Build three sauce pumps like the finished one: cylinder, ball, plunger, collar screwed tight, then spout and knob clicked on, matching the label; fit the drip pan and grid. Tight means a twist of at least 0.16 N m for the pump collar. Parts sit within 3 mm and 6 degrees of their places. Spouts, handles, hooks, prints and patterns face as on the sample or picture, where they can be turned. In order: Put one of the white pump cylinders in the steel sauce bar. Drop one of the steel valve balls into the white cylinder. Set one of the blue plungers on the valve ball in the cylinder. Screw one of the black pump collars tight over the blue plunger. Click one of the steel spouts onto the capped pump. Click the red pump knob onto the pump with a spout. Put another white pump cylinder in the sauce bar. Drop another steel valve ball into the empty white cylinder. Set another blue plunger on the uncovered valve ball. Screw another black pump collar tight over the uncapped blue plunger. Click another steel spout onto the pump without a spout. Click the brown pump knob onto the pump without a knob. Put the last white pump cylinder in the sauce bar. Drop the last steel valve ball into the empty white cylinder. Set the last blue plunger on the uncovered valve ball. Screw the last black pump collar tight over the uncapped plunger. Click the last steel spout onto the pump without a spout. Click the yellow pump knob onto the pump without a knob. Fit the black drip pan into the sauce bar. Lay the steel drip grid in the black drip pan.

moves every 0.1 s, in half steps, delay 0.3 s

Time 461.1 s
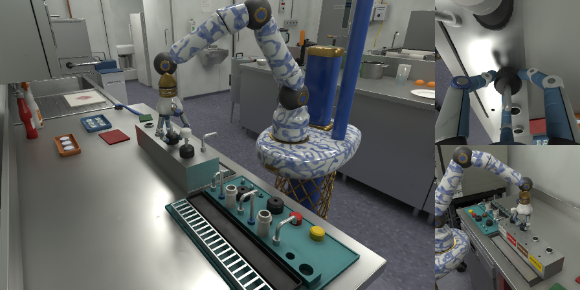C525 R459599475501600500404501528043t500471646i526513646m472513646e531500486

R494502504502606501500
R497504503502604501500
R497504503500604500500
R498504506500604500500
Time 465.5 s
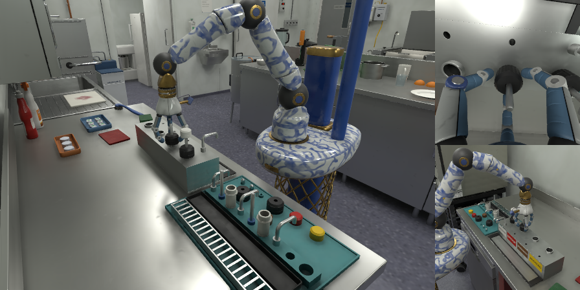C525 R458599475500600500537500407055t500464647i531518647m469517646e528499498

R502500501500394500500
R500500500500398500500
R500500500500412500500
R500500500500434500500t500503500i497499500m502499500
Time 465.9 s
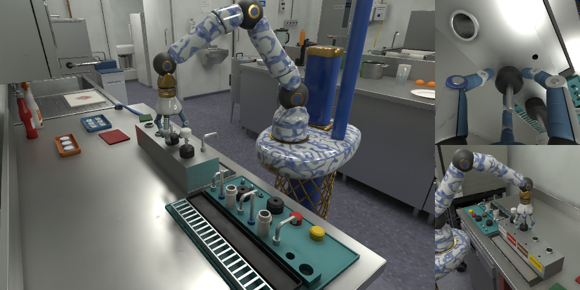C525 R458599475500600500592500462055t500464647i531518647m469517646e526500503

R500500500500464500500t500505500i495497500m507497500
Rt500505500m509496500
Rt500505500i495497500m504498500
Rt500505500i499500500m499501500
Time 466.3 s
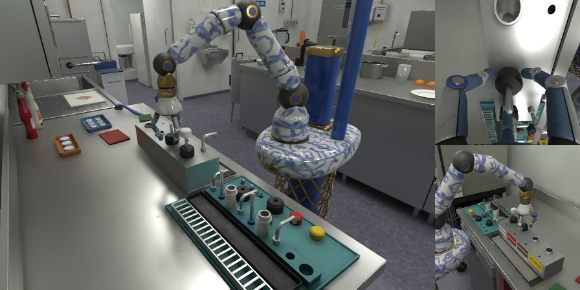C525 R458599475500600500599500511051t500467647i529517647m471516646e525501506

R499500502t500501500i497499499m503499499
Rt500506498i489494496m511494496
Rt500512495i481489492m520489492
Rt500516493i477487489m524487489
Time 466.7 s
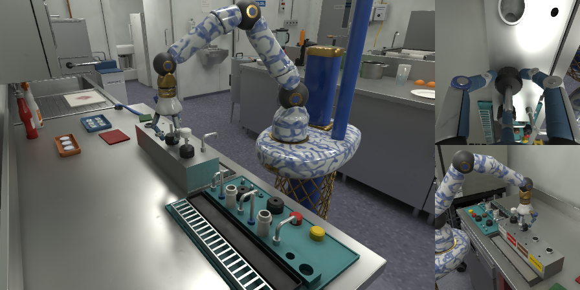C525 R458599475500600500599500511047t500471647i528516647m472516647e526500506

Rt500515494i478488490
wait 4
R500496500
hold
hold
R500498500499524502500
R500498500500552500500
R500498500500578500500
R500498500500596500500
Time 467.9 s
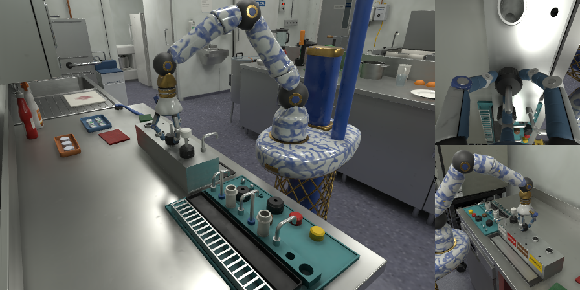C525 R458600475500600500600500509043t500473646i527515646m473515646e526500505

R500498500500604500500i477490491m522487490
R498498499500608500500
R498498499500608500500
R498498499500608500500
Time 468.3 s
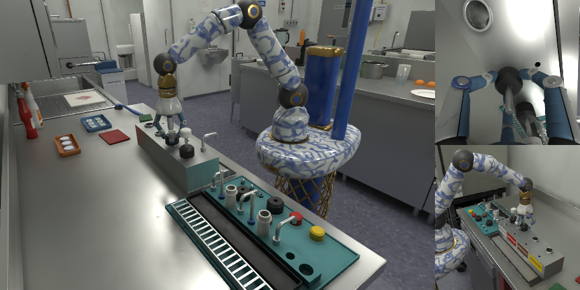C525 R458600475500600500586500449043t500473646i528514646m474515646e527500502

R499498497499606502500
R499498497499608502500i476491490m520487490
R499498497498608499500
R496498499498608499500i475492490m519487491
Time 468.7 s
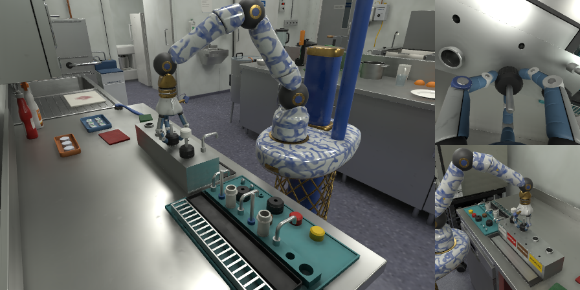C525 R458600475500600500523500403043t500472646i528514647m475516646e528499497

R496498499500606500500
R496498499500606500500
R496498499500606500500
R496498499500608500500i475494490
